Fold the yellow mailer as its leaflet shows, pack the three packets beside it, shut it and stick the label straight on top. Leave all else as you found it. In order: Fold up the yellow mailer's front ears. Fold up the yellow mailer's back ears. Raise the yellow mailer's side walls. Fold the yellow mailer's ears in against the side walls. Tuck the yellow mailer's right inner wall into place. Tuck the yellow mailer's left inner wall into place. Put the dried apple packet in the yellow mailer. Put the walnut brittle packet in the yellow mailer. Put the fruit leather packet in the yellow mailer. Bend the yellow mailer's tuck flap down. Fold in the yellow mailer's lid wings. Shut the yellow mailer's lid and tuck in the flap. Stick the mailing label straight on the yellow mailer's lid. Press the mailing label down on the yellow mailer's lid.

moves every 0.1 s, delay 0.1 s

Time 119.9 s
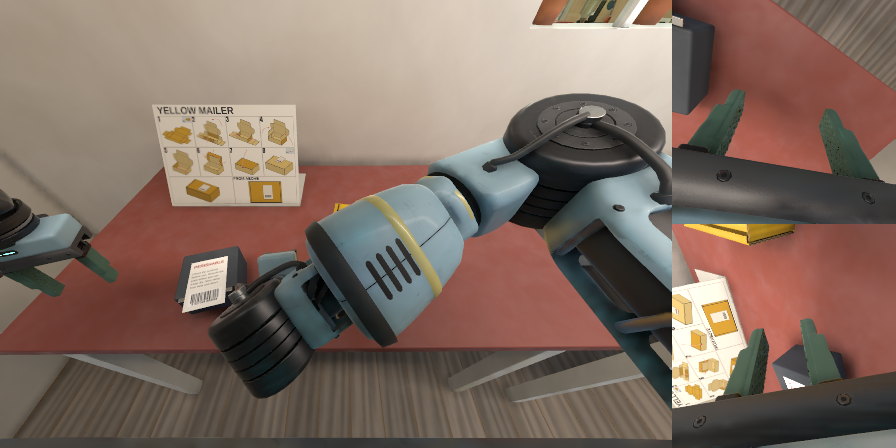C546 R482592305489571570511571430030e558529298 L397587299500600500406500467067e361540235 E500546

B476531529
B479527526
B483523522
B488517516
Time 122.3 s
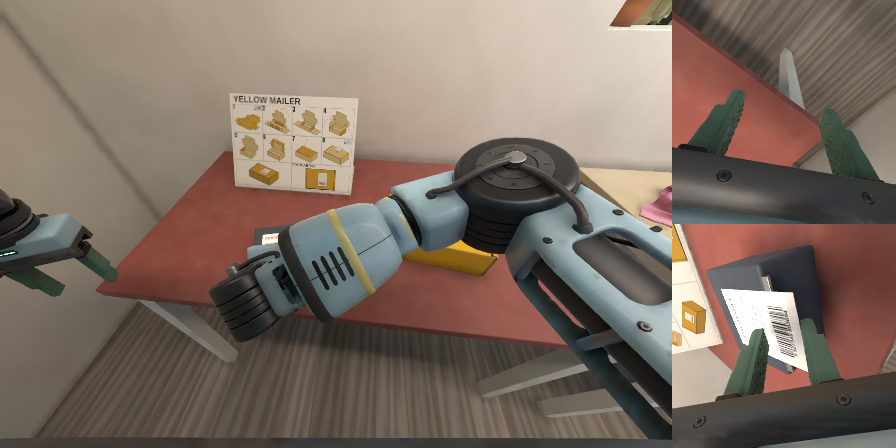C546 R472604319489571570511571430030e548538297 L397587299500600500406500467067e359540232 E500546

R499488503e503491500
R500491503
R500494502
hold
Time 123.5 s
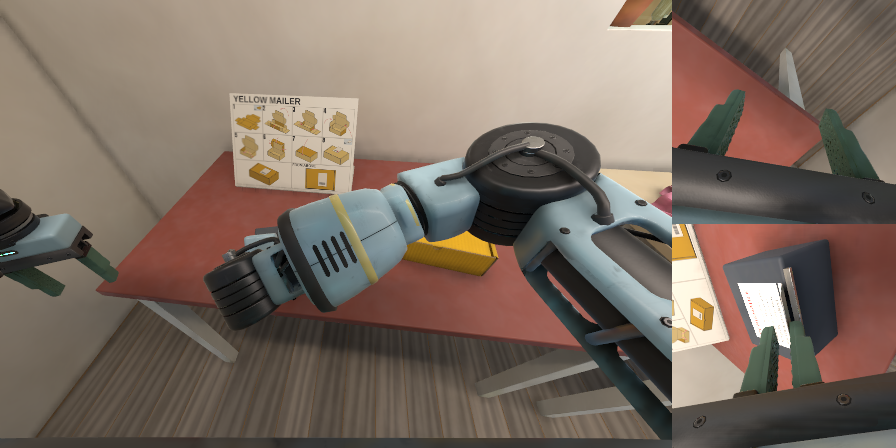C546 R472599320489571570510571430012e549535297 L397587299500600500406500467067e359540232 E500546

hold
hold
hold
R500500500500500500488
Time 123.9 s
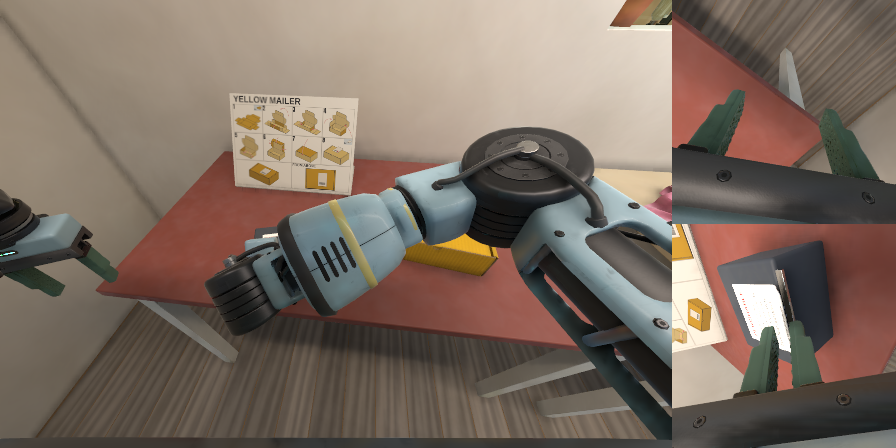C546 R472601320489571570510571430012e549536297 L397587299500600500406500467067e359540232 E500546

hold
hold
hold
hold
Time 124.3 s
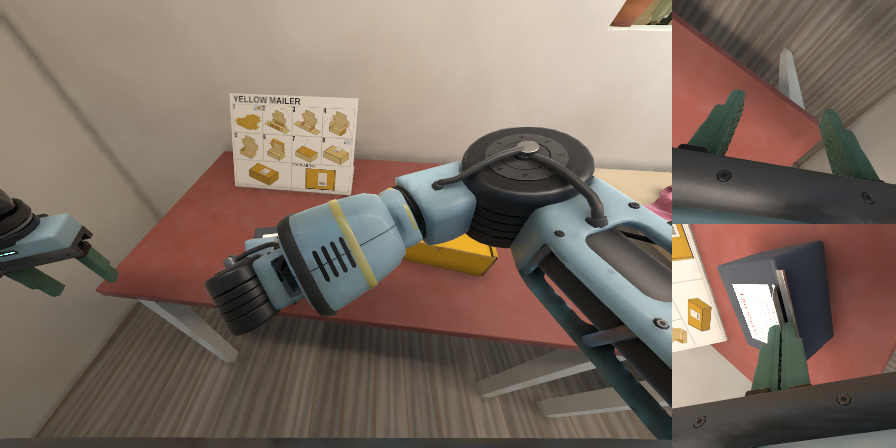C546 R472601320489571570510571430000e549536297 L397587299500600500406500467067e359540232 E500546

hold
hold
hold
R501500500
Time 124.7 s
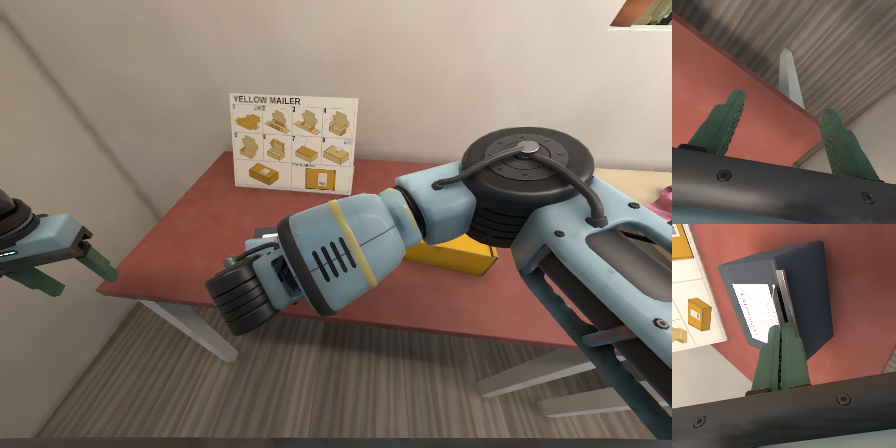C546 R472601320489570570511571430000e549536297 L397587299500600500406500467067e359540232 E500546

R502500500
hold
hold
hold
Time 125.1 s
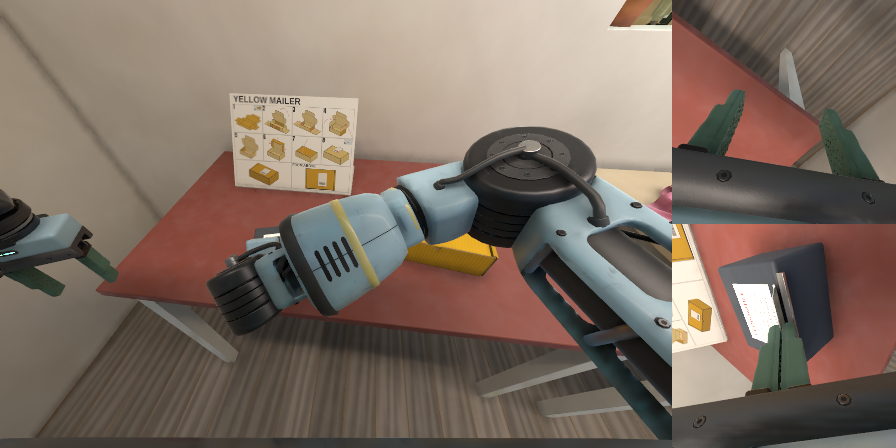C546 R472601320489571570510571430000e549536297 L397587299500600500406500467067e359540232 E500546

R499494501
R499486503
R499476506
R499472507
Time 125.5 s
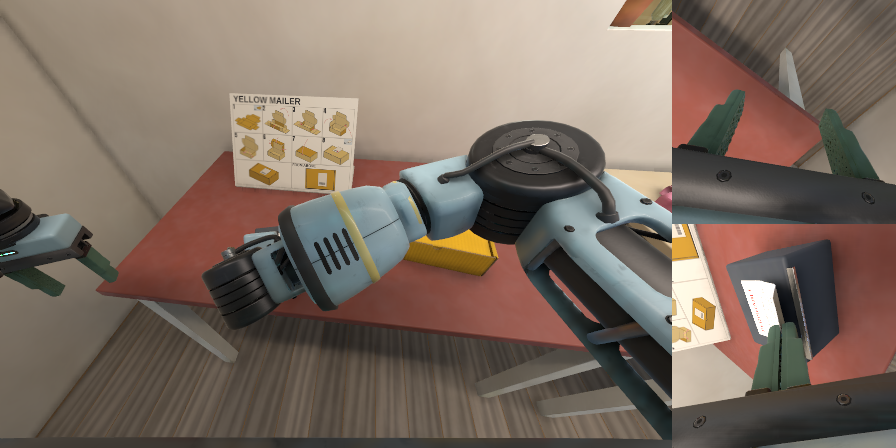C546 R472597320489571570510571430000e550534297 L397587299500600500406500467067e359540232 E500546

R499469507e503481498
R499468507e504480497
R499465506e504481497
R503467505e506482497
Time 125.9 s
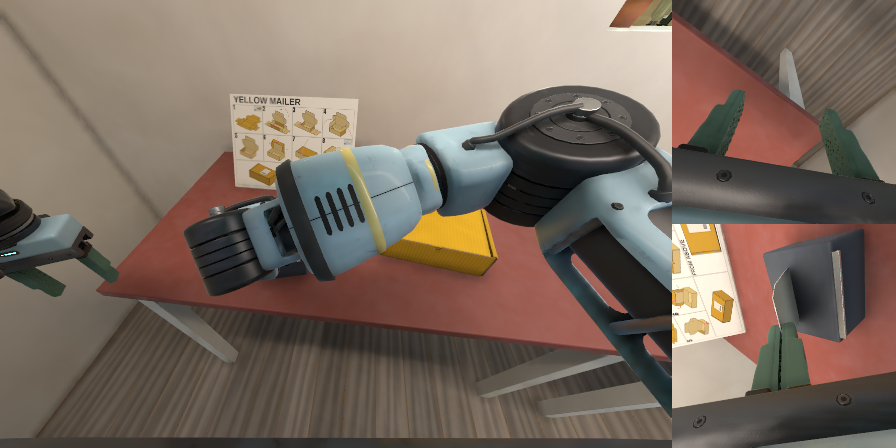C546 R471583324489571570510571430000e552526296 L397587299500600500406500467067e359540232 E500546

R524479508501503500500
R548495512502506500500
R559501514503507500500
R560502514503507499500e548497499
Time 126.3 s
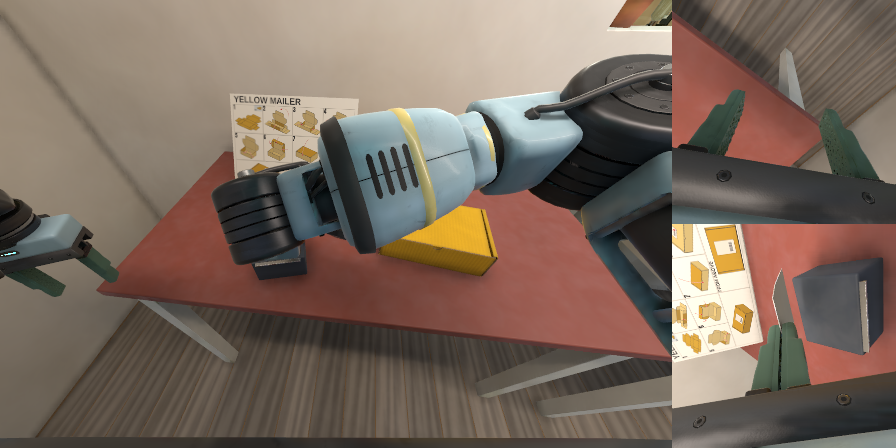C546 R485576328493569572506572431000e561522296 L397587299500600500406500467067e359540232 E500546

R558501514503507499500e548497496
R558501514503507500500e547499493
R558501513503507500500e547499490
R559502513503507499500e546502488
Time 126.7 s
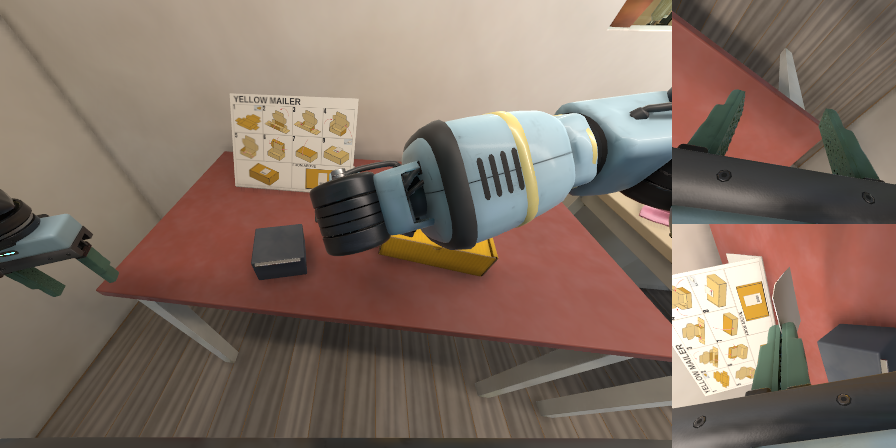C546 R510577333501566575500575434000e582521295 L397587299500600500406500467067e359540232 E500546

R559501514503507499500e545503485
R559502514503508500500e545503482
R558502513503508500500e542504480
R558500513503507500500e541505477
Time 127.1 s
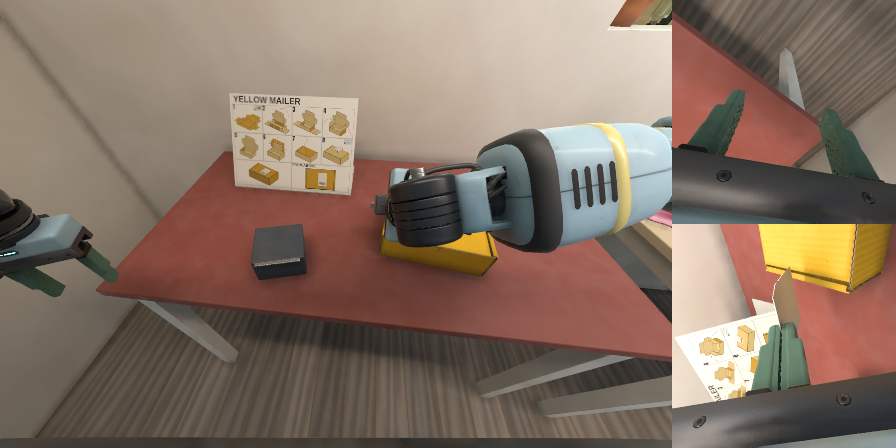C546 R536577339509562578493578438000e603522288 L397587299500600500406500467067e359540232 E500546

R559501513503507500500e539507475
R559501513503507499500e538507473
R558501513503507499500e535507472
R554501512503507500500
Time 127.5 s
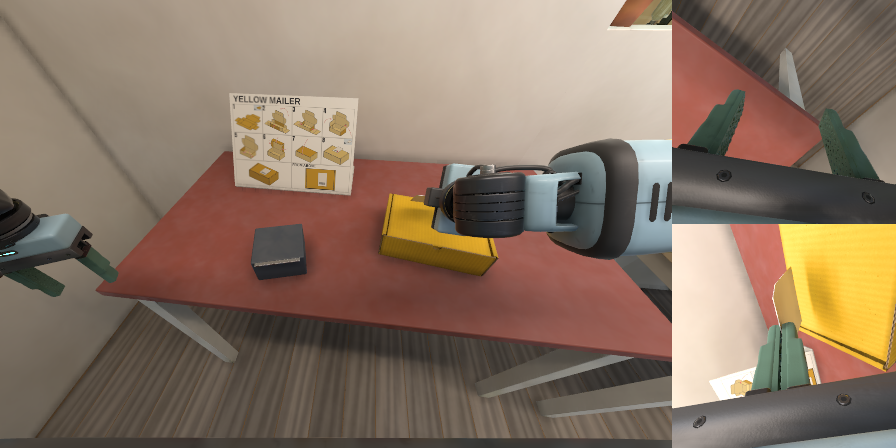C546 R561578345518559579488581442000e620524277 L397587299500600500406500467067e359540232 E500546

R534501507
R512500502
hold
hold
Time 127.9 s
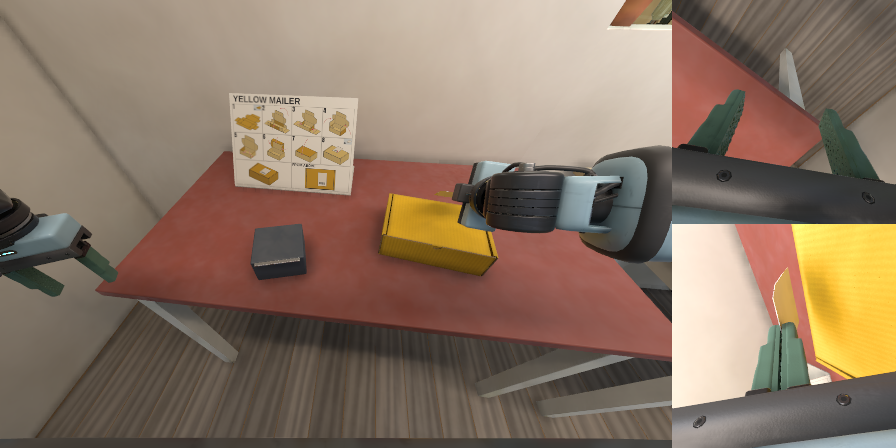C546 R574578347521557579485582445000e629527269 L397586299500600500406500467067e359540232 E500546

hold
hold
R500517500
R499532500
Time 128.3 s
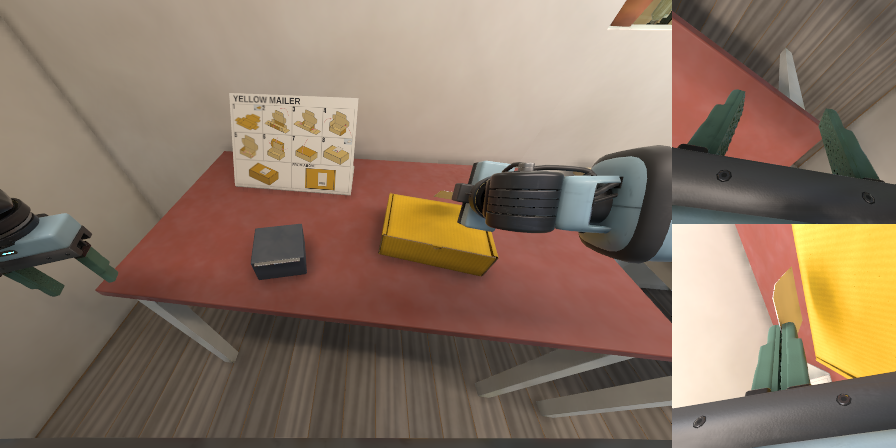C546 R573578347521557579485582445000e628527269 L397587299500600500406500467067e359540232 E500546

R498533496
R498525492e497509505
R498522490
R498522491
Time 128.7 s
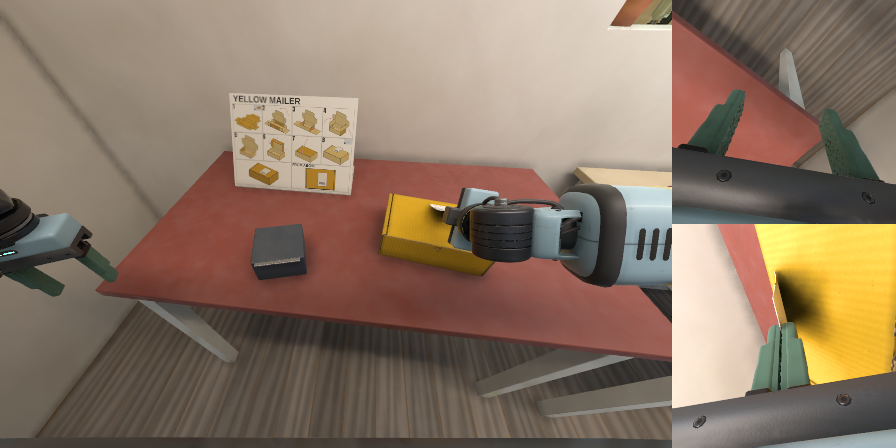C546 R573591345521557579485582445000e628533272 L397587299500600500406500467067e359540232 E500546

R498522494
R499519496500501500514
R499511498
hold
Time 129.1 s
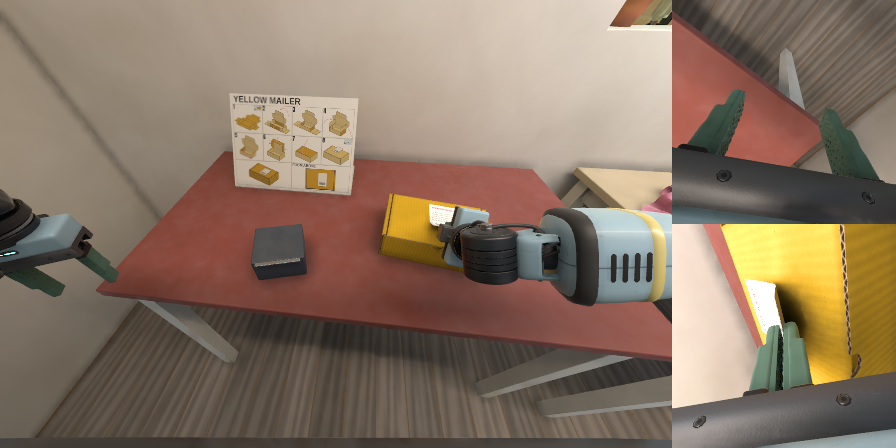C546 R572600342522557579484582445010e627538273 L397587299500600500406500467067e359540232 E500546

hold
R499499498
R497496488
R495493479497500500511
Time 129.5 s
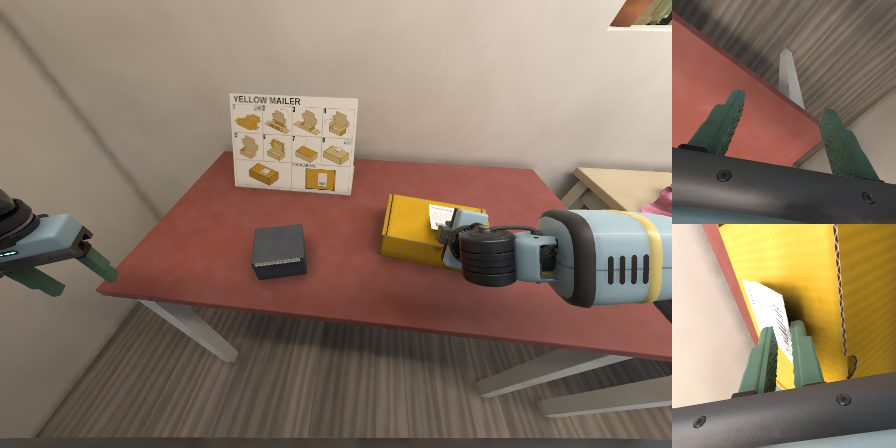C546 R572600342522557579484582445014e626538274 L397587299500600500406500467067e359540232 E500546

R497495486486500503500e505496494
R500498499474500507500e508499492
R502500508467500510500e503507497
R502501510464499511500e495514506
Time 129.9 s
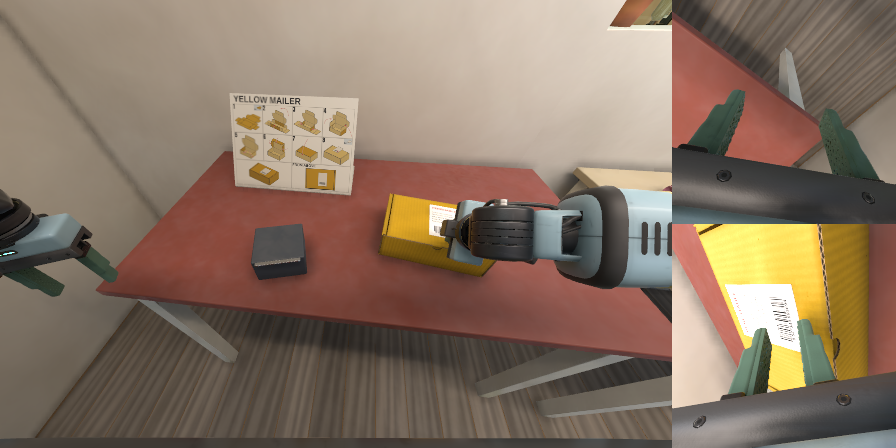C546 R571598338518577561479564426025e629537271 L397587299500600500406500467067e359540233 E500546

R502504511465499511500e486516515
R502508513469499509500
R503510515472499508500
R503512513476499507500
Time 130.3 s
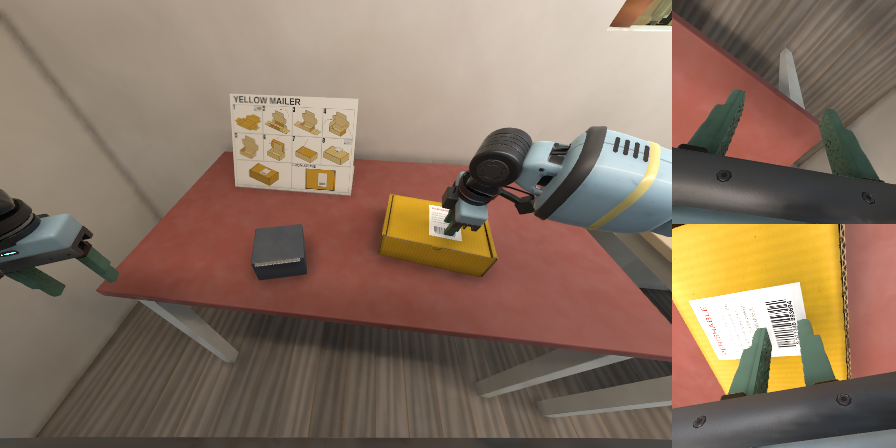C546 R572601343505598517474517405025e624543276 L397587299500600500406500467067e359540233 E500546

R501514507487500504500
R501514502
R501508500
R502505502
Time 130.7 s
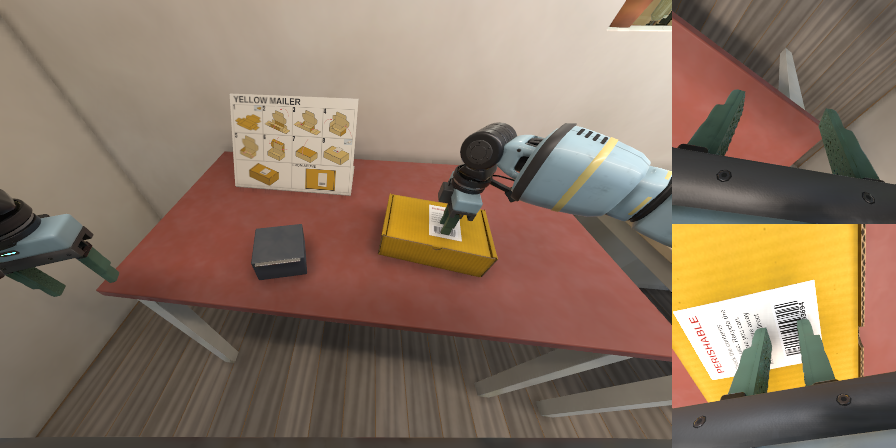C546 R573605346500600500474500404025e617545283 L397587299500600500406500467067e359540233 E500546

R504497508499500500500
R506492516
R506494522
R506501521
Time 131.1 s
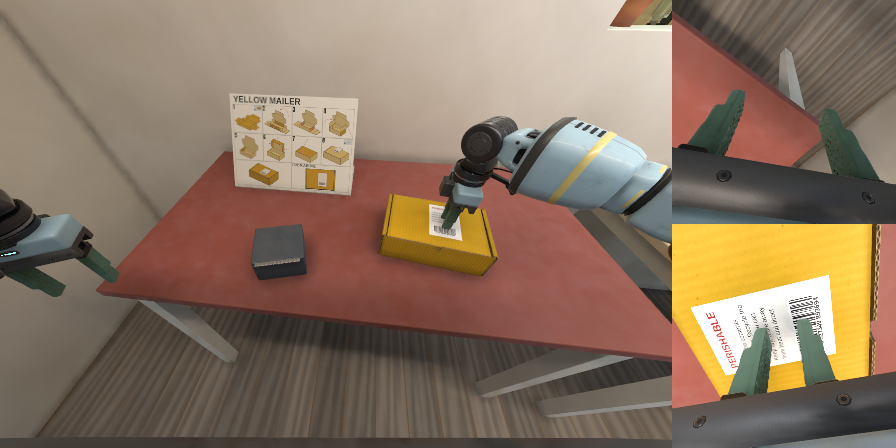C546 R574603349500600500474499404025e615545284 L397587299500600500406500467067e359540232 E500546

R503509513
R501512504
R501508500
R501504500
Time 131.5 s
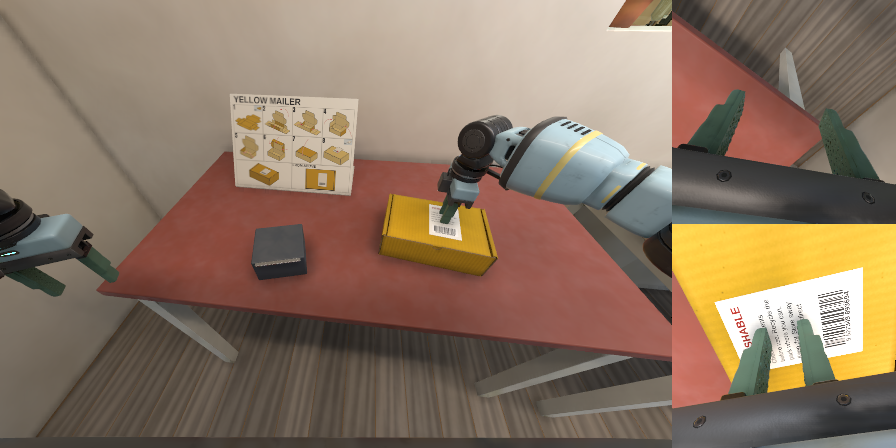C546 R575605356500600500474500404025e611546287 L397587299500600500406500467067e359540233 E500546

R501492500
R504478497500500500535e505487498
R514467490e515482491
R524466483500500500540e523484484
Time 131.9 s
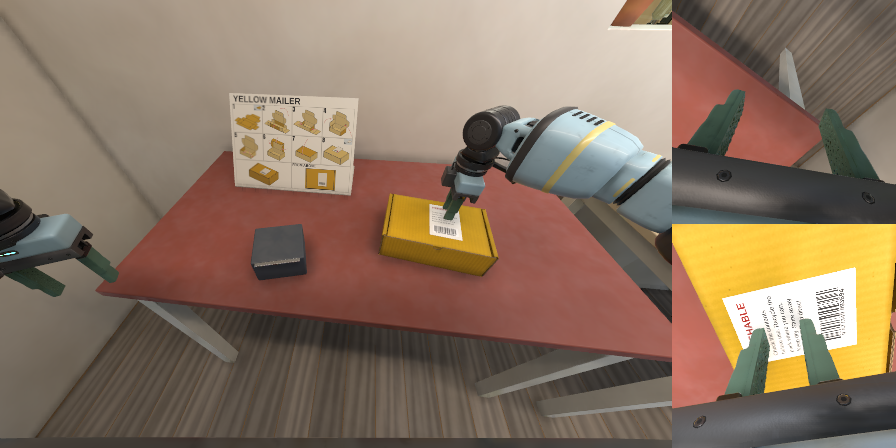C546 R577598354500600500474500404036e611543286 L397587299500600500406500467067e359540232 E500546

R531470481500500500540e526486480
R534475481499500500532
R536476481
R532481483
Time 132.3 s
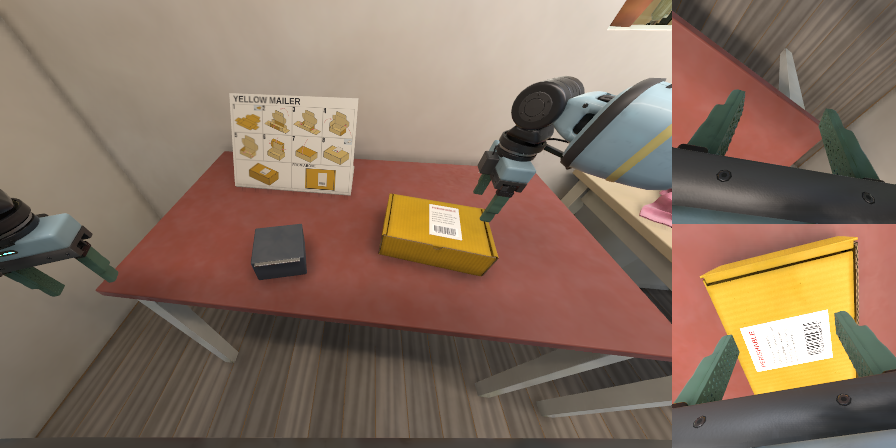C546 R590586347500600500474500404090e622537278 L397587299500600500406500467067e359540232 E500546

R519489491
R505497497500500500500
R500501500
hold
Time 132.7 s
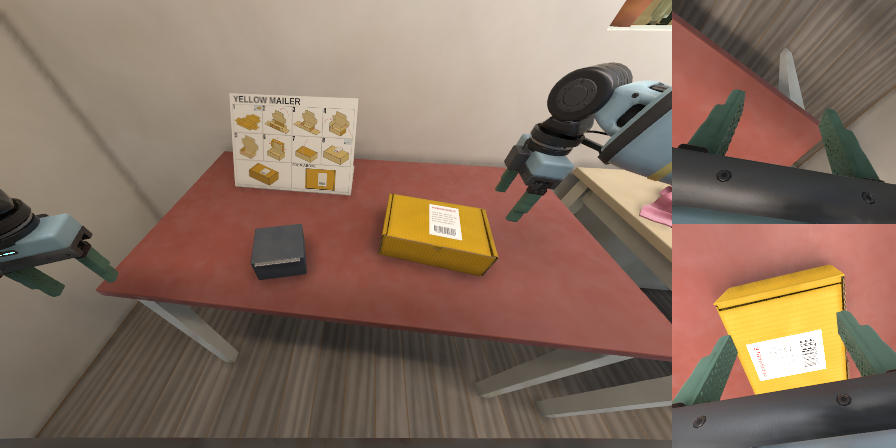C546 R597582343500600500474500404090e627536272 L397587299500600500406500467067e359540232 E500546

hold
hold
hold
hold
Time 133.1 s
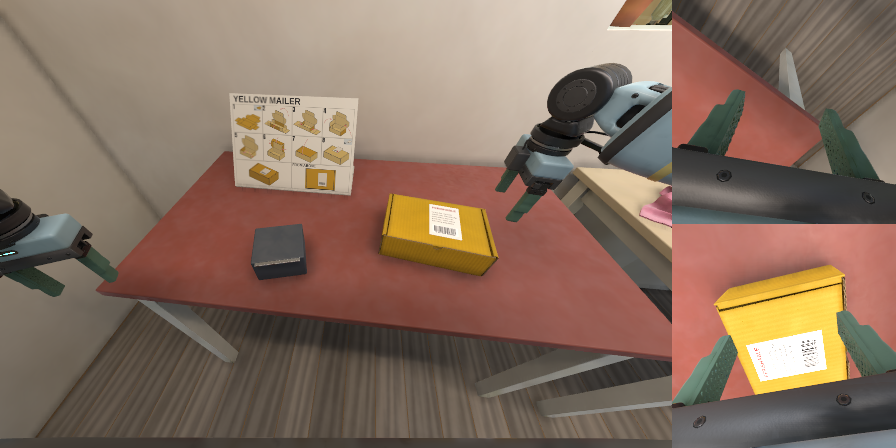C546 R597582343500600500474500404090e628536272 L397587299500600500406500467067e359540232 E500546

hold
hold
hold
hold
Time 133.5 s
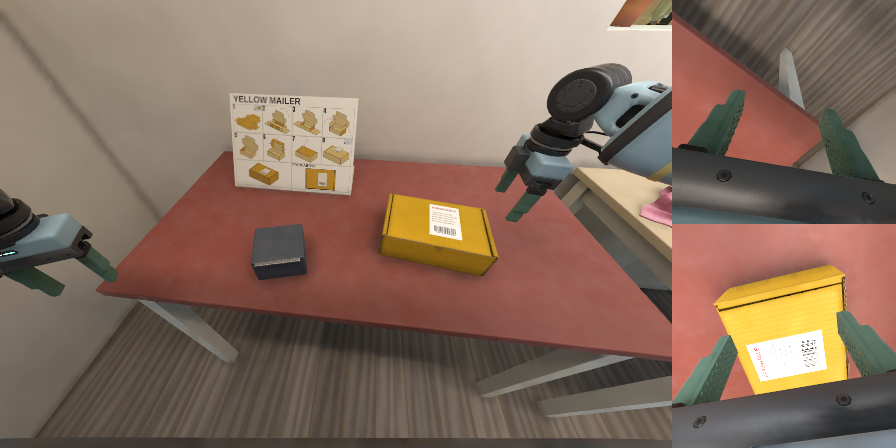C546 R597582343500600500473500404090e627536272 L397587299500600500406500467067e359540232 E500546

done
